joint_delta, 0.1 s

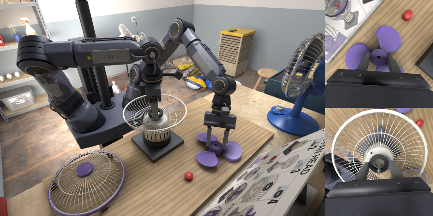R joints -12 40 45 81 -39 88 -172, 426 29 182, 0 1 -100, 81 -59 -1, 55. L joints 1 40 -1 78 2 47 121, 613 170 55, 25 -35 -90, -81 -59 0, 47. Torso joints 507. Base. Camera 881 -280 565, -66 50 -56, 62 78 -4

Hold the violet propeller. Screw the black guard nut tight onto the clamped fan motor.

R503499500507499494501490 L500500500500500500500490 B500500500
